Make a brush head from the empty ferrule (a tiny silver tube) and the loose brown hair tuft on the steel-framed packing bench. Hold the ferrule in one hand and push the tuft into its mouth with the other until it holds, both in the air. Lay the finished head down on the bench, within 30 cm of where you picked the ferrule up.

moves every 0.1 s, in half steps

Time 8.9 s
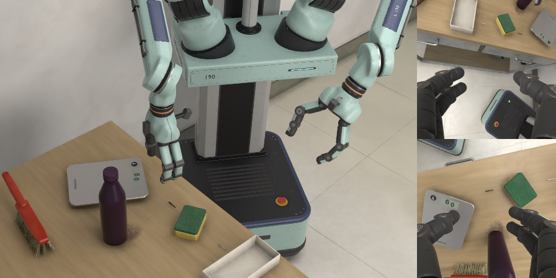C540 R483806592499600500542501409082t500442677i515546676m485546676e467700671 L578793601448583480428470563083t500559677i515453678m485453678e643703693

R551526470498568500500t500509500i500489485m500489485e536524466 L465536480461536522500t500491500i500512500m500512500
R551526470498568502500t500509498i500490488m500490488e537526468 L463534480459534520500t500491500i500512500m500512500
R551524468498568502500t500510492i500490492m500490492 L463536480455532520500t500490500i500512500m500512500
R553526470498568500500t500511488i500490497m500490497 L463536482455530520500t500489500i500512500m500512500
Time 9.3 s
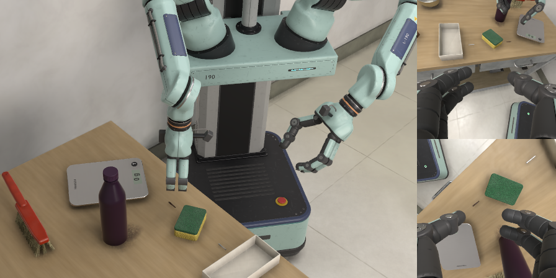C540 R492811586498600500500500400060t500451676i515534662m485534662e476705663 L571799598433570475448481583062t500549677i515465678m485465678e655719688

R551526470498568500500t500511484i500491499m500491499 L465536480453528520500t500489500i500512500m500512500
R549528472498568500500t500510489i500490500m500490500 L465534480451526518500t500489500i500512500m500512500
R549528472498566502500t500509494i500490500m500490500 L465534480451524518500t500489500i500506500m500506500
R549530472496566502500t500508498i500495500m500495500 L465534480451520518500t500488499i500506499m500506499
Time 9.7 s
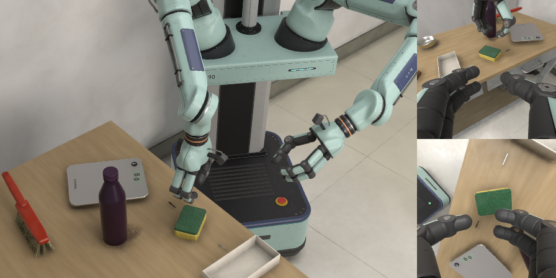C540 R504817579498600501447500415032t500466659i515521660m485521660e486711657 L562807593418548469470509595032t500535677i515480679m485480679e666745685

R549530470496568502500t500507500i500495500m500495500 L463536480449518518500t500488499i500504499m500505499
R549532472498568500500t500505500 L463534480447516516500t500488500i500504500m500504500e498634492
R549532472498568500500t500507500 L463534480449514514500t500499500i500501500m500501500e486622497
R545534472496566500500 L467530482453510514500t500494497i500507498m500507498e480618501
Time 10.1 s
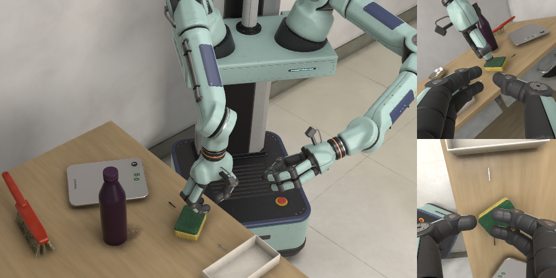C540 R513823574497600501417498445021t500473659i515517660m485517660e497720652 L555813589410529466478537590016t500522677i515483678m485484678e666773683

R543532474496564502500t500506500 L471528487457506512500t500498500i500501500m500501500
R539530480498556502500t500505500 L476524489463504510500t500496500
R533524481498548500500t500505500 L478520489470502509500
R525520485496538500500t500501499i500498499m500498499 L484514493478502505500i500501500m500499500
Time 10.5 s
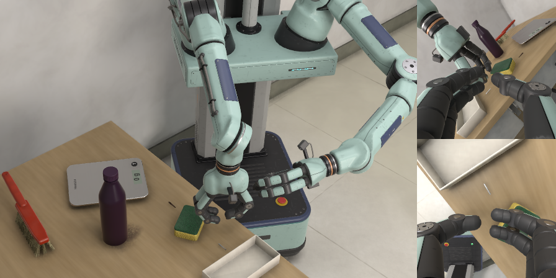C540 R522830568496600501401496485014t500480659i515516660m485516660e506729648 L549818586407512465478559578012t500520676i515485678m485486678e660794684

R519518489498528500500t500501500i500499500m500499500 L488510495486500503500t500494498i500505498m500505498
R516514491498516500500t500501500 L488508493492500504500t500498500i500499500m500499500
R514514493500508500500i500501500m500501500 L484512491t500498500i500501500m500501500
R514512493500504500500 L484512493t500501501i500497501m500497501
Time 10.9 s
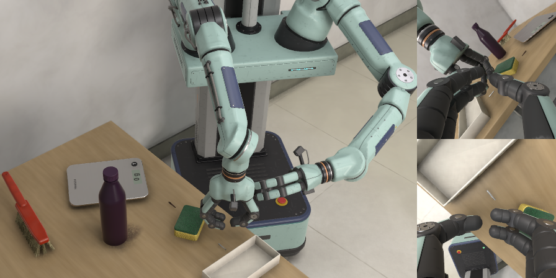C540 R526833566496600500400496504011t500482659i515515660m485515660e509734647 L547820585407505465477566572007t500516676i515487677m485487677e656800684

R512510493 L488508495
R508506496 L494504498
hold
hold
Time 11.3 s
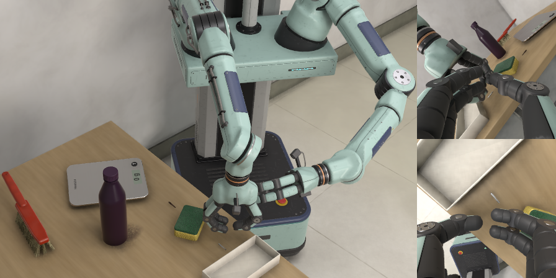C540 R528835565496600500400496505011t500482659i515516660m485516660e511737646 L544822584407505465477566572010t500517676i515485678m485485678e654801683

hold
R494504496
R488510491
R483514487500498502500
R483516487
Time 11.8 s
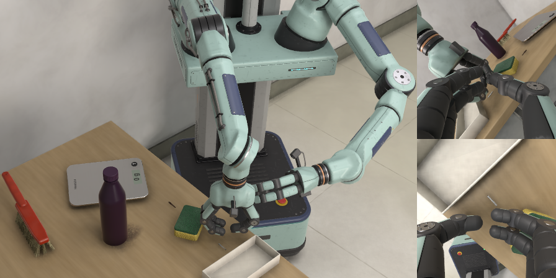C540 R526837563496600500400496504011t500482659i515516660m485516660e510739645 L544822584407505465477566572010t500517676i515485678m485485678e654801683

R483520487
R483522487
R486524489
R492522492498498502500
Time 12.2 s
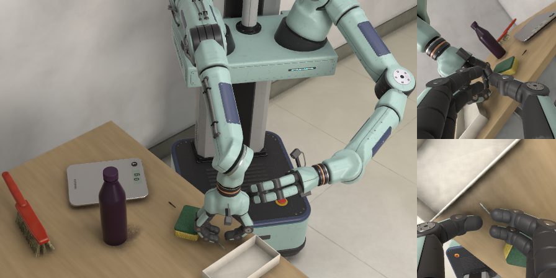C540 R523841561496600501400496504011t500482659i515516660m485516660e509745644 L544822584407505464477566572010t500517676i515485678m485485678e654801683

R496520496
R498516498
R498510500
R498508500
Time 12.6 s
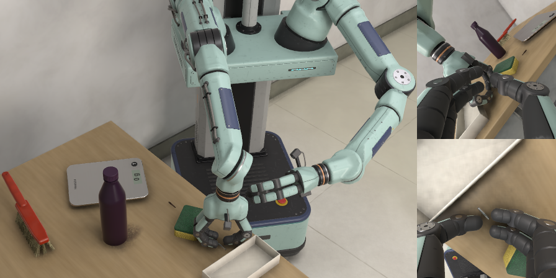C540 R522845560495600500400495503011t500482659i515516660m485516660e509748643 L544822584407505464477566572010t500517676i515485678m485485678e654801683

hold
R500502500
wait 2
R500502500
R500504500
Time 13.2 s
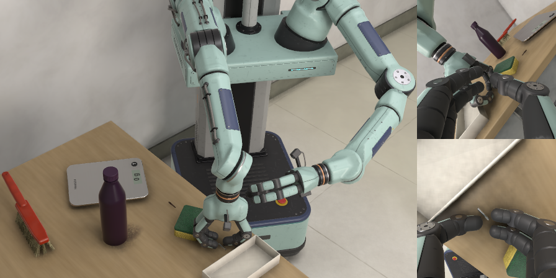C540 R522845560495600500400495503011t500482659i515516660m485516660e509748643 L544822584407505465477566572010t500517676i515485678m485485678e654801683

hold
hold
R500502502m500499500
Rt500502500i500498500m500498500
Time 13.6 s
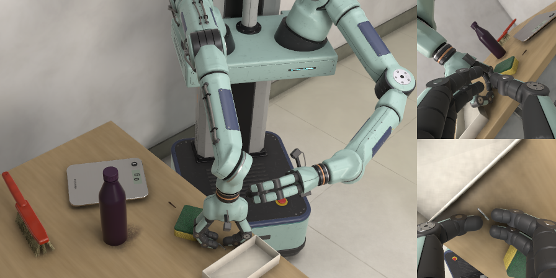C540 R522846560495600500400495503011t500483658i515516660m485516660e509748643 L544822584407505465477566572010t500517676i515485678m485485678e654801683

Rt500505500i500495500m500495500
R500502502m500495500
Rt500504500i500495500m500495500
Rt500503501i500495500m500495500
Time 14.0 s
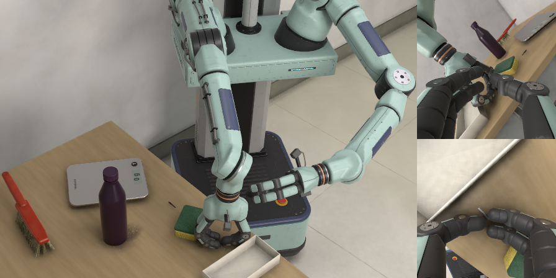C540 R522846560495600500400495503000t500488658i515511660m485511660e509748643 L544822584407505465477566572010t500517676i515485678m485485678e654801683

Rt500503501i500495500m500495500
Rt500503501
Rt500500499i500499500m500499500
Rt500503498i500497498m500497498
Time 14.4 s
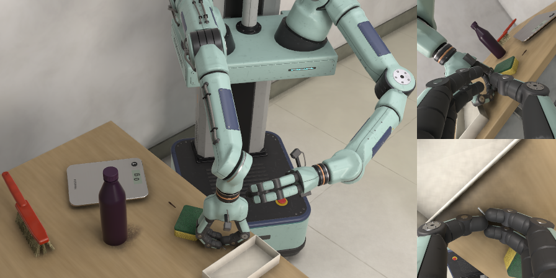C540 R522846560495600500400495503000t500491658i515507660m485507660e509748643 L544822584407505465477566572010t500517676i515485678m485485678e654801683

Rt500506496i500495497m500495497
Ri500494497m500494497
Ri500496498m500496498
R500494500t500503499i500497499m500497499
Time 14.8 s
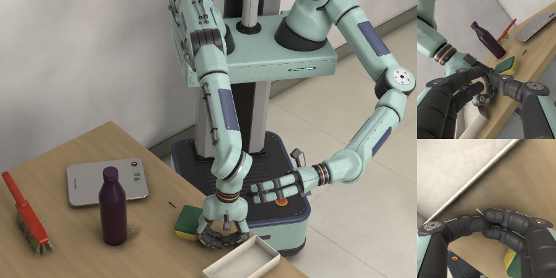C540 R522846560495600500400495503000t500492657i515505659m485504659e509748643 L544822584407505465477566572010t500517676i515485678m485485678e654801683

R500482502
R496468506t500504498
R490456510500498498500
R479448521502496496500 L494500498
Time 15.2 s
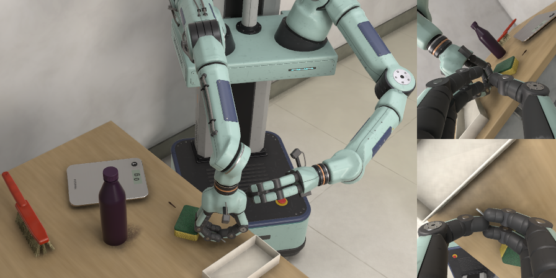C540 R520839562496600500400496502000t500493657i515505659m485505659e508742644 L545822584407505464476566572010t500517676i515485678m485485678e654801683

R468440533502496496500e459418520 L482500493
R456438544500496496500e449404528 L466502488
R445440556500494496500e442400535 L453502482
R441450559502494496500e442412539 L437504477
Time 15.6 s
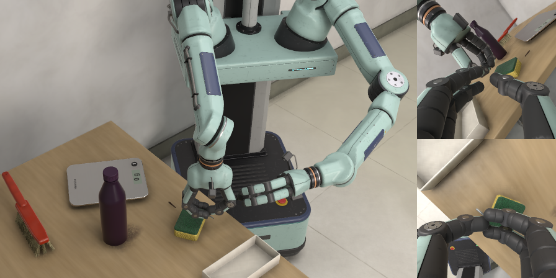C540 R511827572498600499400498499000t500493657i515505659m485505659e498722650 L537822581407505465477566572010t500517676i515485678m485485678e649801680

R443462557502494496500 L423504472
R450474552502496496500 L413506474
R456484544502496498500 L413506476
R466496535 L421506484
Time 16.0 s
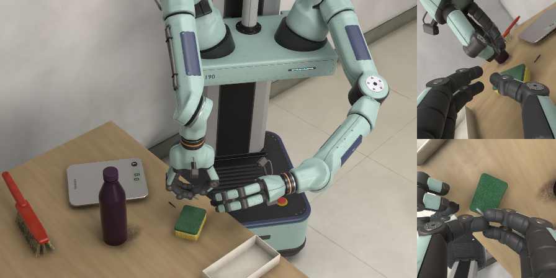C540 R501822582501600500400501495000t500493657i515505659m485505659e488709658 L519823576406505465477566572010t500517676i515485678m485485678e633801674

R479504523 L432504491498500500500
R489506512 L448502500
R496504504 L464500506
L480500507
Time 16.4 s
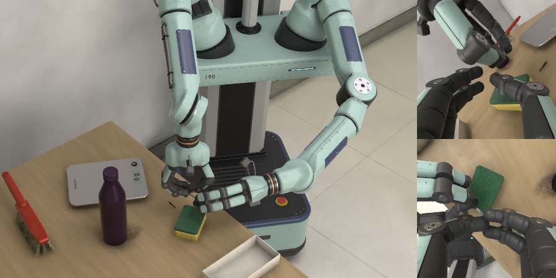C540 R499823585501600500400501495000t500493657i515505659m485505659e486707660 L509824576406505466477566571010t500517676i515485678m485485678e623802672

hold
hold
hold
L496498504
L492498510
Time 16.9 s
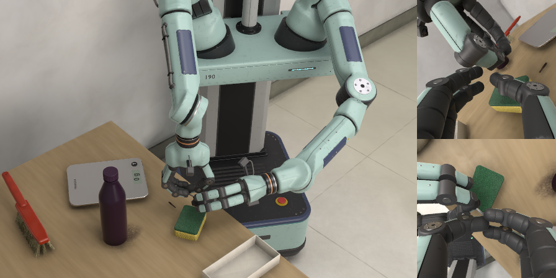C540 R499823585500600500400500495000t500493657i515505659m485505659e486707659 L508824577406505465477566571010t500517676i515485678m485485678e623802672

L489498512
L489500512
L488500509
L490500508
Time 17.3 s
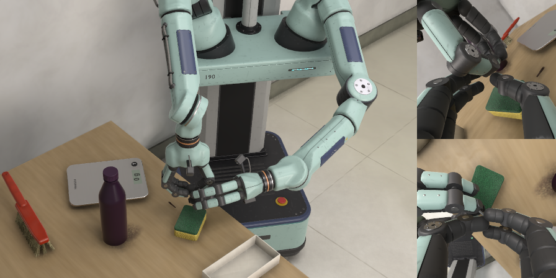C540 R499823585500600500400500495000t500493657i515505659m485505659e486707659 L506824579406505465477566571010t500517676i515485678m485485678e624803673

L494498506
L498500502
L500500500
Lt500499500i500501500m500501500
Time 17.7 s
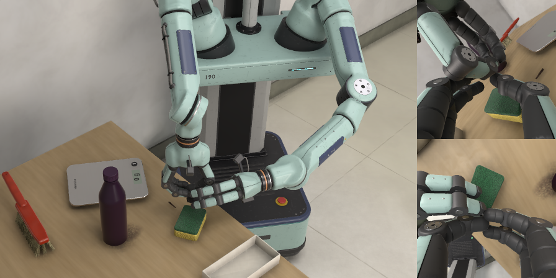C540 R499823585500600500400500495000t500493657i515505659m485505659e486707659 L505824579406505465477566571010t500517676i515485678m485485678e624803673

Lt500496500i500504500m500504500
hold
Lt500496500i500505500m500504500
Lt500496500i500505500m500505500
Lt500496500i500505500
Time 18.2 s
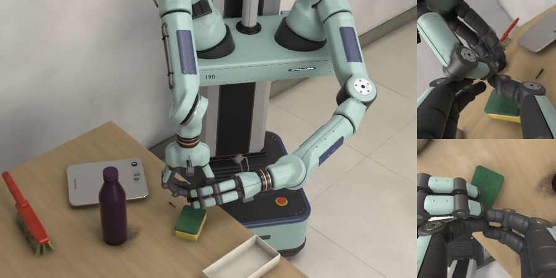C540 R499823585500600500400500495000t500493657i515505659m485505659e486707659 L505824579406505465477566571000t500512676i515490678m485489678e624803673

Lt500496500m500504500
Ri500496498m500496498 Lt500498499i500502499m500501499
Rt500502499i500498499m500498499 Lt500494497i500505497m500504498
Rt500501500i500499500m500499500 Lt500491495i500508496m500506497
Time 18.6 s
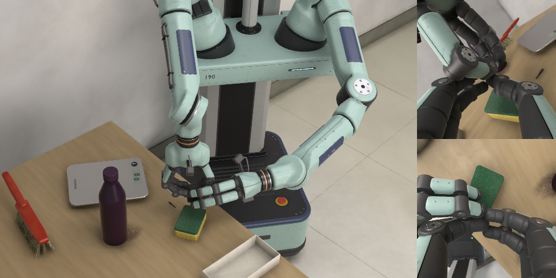C540 R499823585500600500400500495000t500493657i515505659m485504659e486707659 L505824579406505465477566571000t500510676i515491678m485493677e624803673

hold
R500500500t500501500i500500501m500501500 Li500509497m500505498
Rt500500499i500501500 Lt500493497
Rt500496500i500505500m500505500 Li500508497m500506498
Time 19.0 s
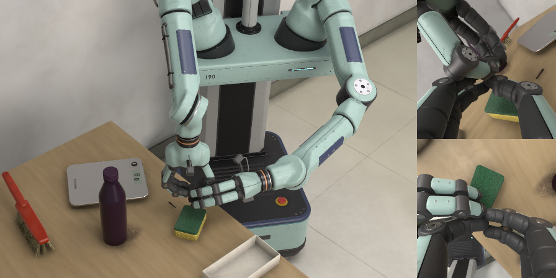C540 R499823585501600500400501495000t500492658i515506660m485506660e486707660 L505824579406505465477566571000t500506674i515494677m485495676e624803673

Rt500492500i500509500m500508500 Lt500491496i500509496m500507497
Rt500491501i500509500m500509500 Lt500491496i500508496m500508497
Rt500493500 Lt500493497i500504498m500506497
Rt500495500 Lt500493497i500503499m500507497
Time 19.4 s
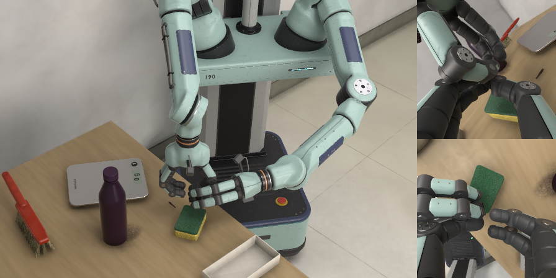C540 R499823585500600500400500495008t500484658i515515660m485514660e486707659 L505824579406505465477566571000t500504674i515499675m485494677e624803673

Lt500492496i500504498m500509496
Rt500498501 Lt500491496
Li500505498m500510496
hold
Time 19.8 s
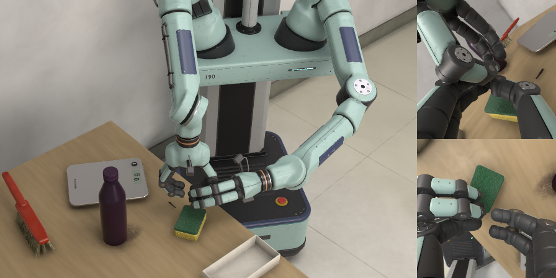C540 R499823585500600500400501495012t500481659i515516660m485515660e486707660 L505824579406505465477566571000t500504674i515500675m485494677e624803673

Lt500493497i500503499m500508497
Rt500501500 Lt500492496i500504498m500509496
Lt500491495i500505497m500510496
L502498500
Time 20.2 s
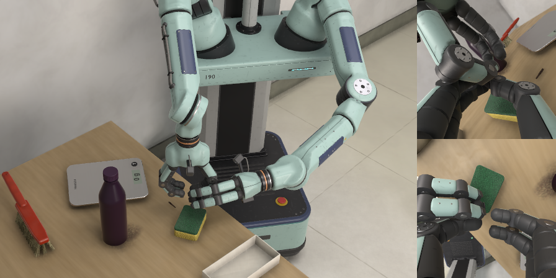C540 R499823585501600500400501495011t500482658i515516660m485515660e486707660 L505824579406505465477566571000t500504674i515500675m485494677e624803673

Rt500501501 L510498494
L523498485
R494498506 L537500474t500495498i500502500m500507498
R487494513t500501500 L546500466t500497499i500501500m500506498
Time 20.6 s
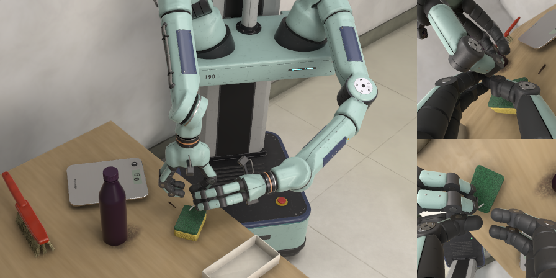C540 R499823585500600500400500495011t500482659i515516660m485515660e486707660 L509823576406505465477566571000t500504674i515499675m485494677e624802672

R485482521 L548500464t500495498i500502500m500507498
R487472527t500500499 L546500466t500496499i500501500m500506498
R495460530 L537500474t500496498
R501454530 L527498483t500497499i500499500m500505498
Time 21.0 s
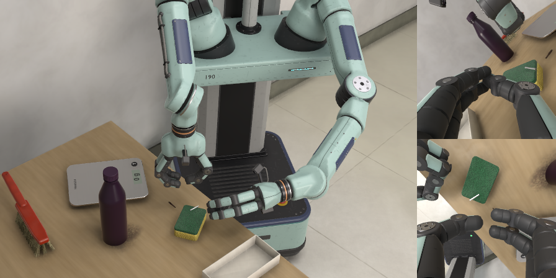C540 R496817590501600500400501495010t500483659i515516660m485515660e483701665 L519824569406505465477566571000t500504675i515499676m485494678e622800671

R505454524 L512498491t500499500i500498501m500503499
R505460520 Lt500500499i500497501
R505470514 Lt500502500i500495501m500501499
R504480510 Lt500504501i500494502m500499500
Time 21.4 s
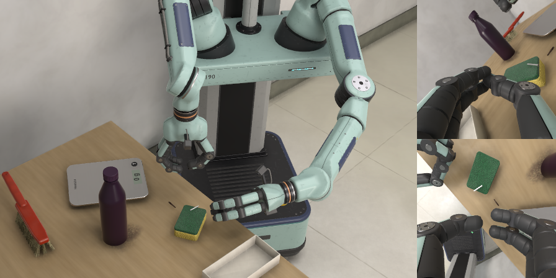C540 R497810594501600500400501495010t500483658i515516660m485515660e483695670 L520823568406505465477566571000t500505675i515499676m485494678e622799671

R504490504 L502500500t500503501i500494502m500501500
Li500494502
hold
Lt500504500i500493502
hold
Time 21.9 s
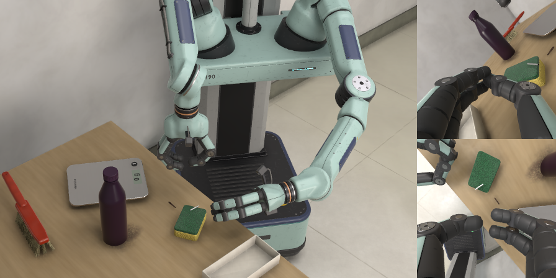C540 R497808595500600500400500495010t500483658i515516660m485515660e483694671 L520824568406505465477566571000t500505675i515499676m485493678e622799671

Lt500505500i500492502m500502499
R500502500500496498500 L500496500t500506501i500490503m500500499
R500506498500488498500 L500492500498500502500t500511502i500485504m500496500
R498512496500476500500 L500490500496500504500t500516503i500480505m500491501
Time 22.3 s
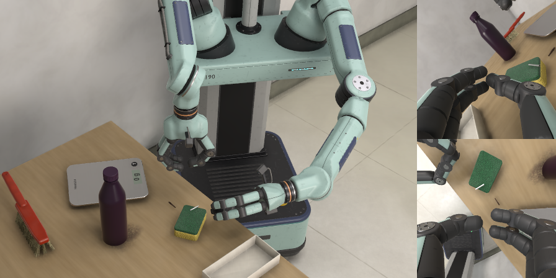C540 R497809595501600501401501489010t500483658i515516660m485515660e483695670 L520822568406504465477567571000t500513675i515489678m485492677e622799671

R500518494500464500500 L500490500496500504500i500487502m500490501
R500524492500454500500 Lt500506501i500494501
R498528490498446500500 Lt500501500i500499499
R500530490498442500500 Lt500498500i500501499m500499500
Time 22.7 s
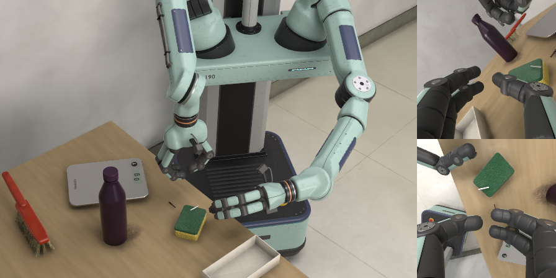C540 R497814593501600500410501456010t500483658i515516660m485515660e481698668 L520821568406502465476567570016t500521676i515481679m485484678e622800671

R498532490500442500500 Li500502499
R500530490500442500500e483526483 Lt500498500
R498530490498442500500
R498530490498442500500 Lt500499501i500501500
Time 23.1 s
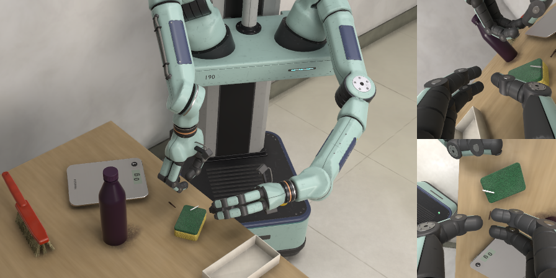C540 R497821591500600500437501423010t500483658i515516660m485515660e478703664 L520821568406502465476567570013t500519676i515482678m485484678e622800671

R501530488498440500500 Li500501500
R500530490500444500500 Lt500499500i500501500
R500526492500450500500 Lt500499500i500501500
R498520494500460500500 Lt500499500i500501500
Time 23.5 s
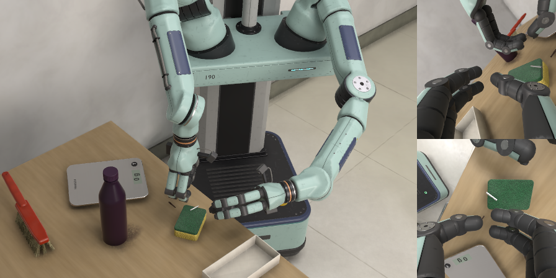C540 R497826589500600500467501406010t500483658i515516660m485515660e476709661 L520821568406502465476567570012t500518676i515483678m485484678e622800671

R500514494500470500500 Lt500499500i500501500
R500514496500482500500
R500516496
R500512496
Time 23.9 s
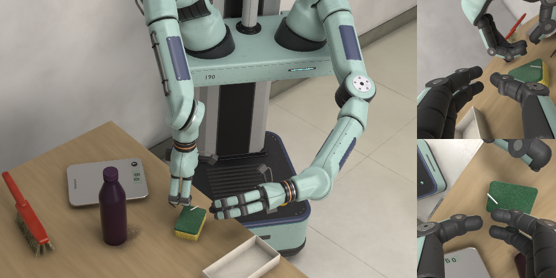C540 R497829588500600501482501402010t500483658i515516660m485515660e476711659 L520821568406502465476567570011t500518677i515484678m485484678e622800671

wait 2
R500500500
R500500500
R502500498
R506504494
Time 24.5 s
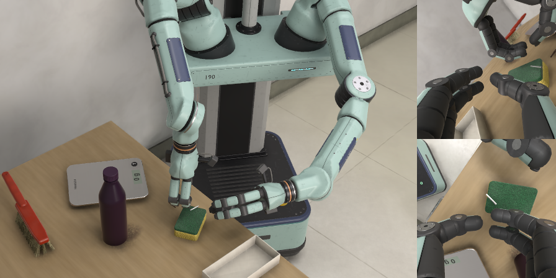C540 R497830587500600500482500402010t500483658i515516660m485515660e476712658 L520821568406502465476567570011t500518677i515484678m485484678e622800671

R511508488 L500498500
R513514485
R513518485498500500500
R511520486
